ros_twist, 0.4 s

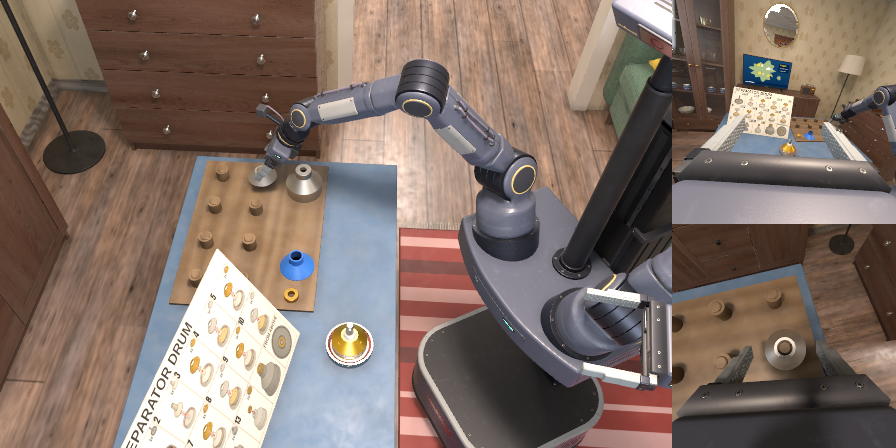R 531 -552 76, 45 -33 -83, -60 -80 0, 91. L 300 287 412, 77 -64 -7, -63 -77 8, 110. Base. Camera 816 534 1213, -25 -57 -78, -91 41 0

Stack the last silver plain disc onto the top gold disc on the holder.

right_twist: {linear: {x: 0.011, y: -0.006, z: -0.040}, angular: {x: 0.00, y: 0.00, z: 0.00}}
right_gripper: {position: 0.091}
left_twist: {linear: {x: 0.000, y: 0.000, z: 0.000}, angular: {x: 0.00, y: 0.00, z: 0.00}}
left_gripper: {position: 0.110}
cmd_vel: {linear: {x: 0.000, y: 0.000}, angular: {z: 0.000}}
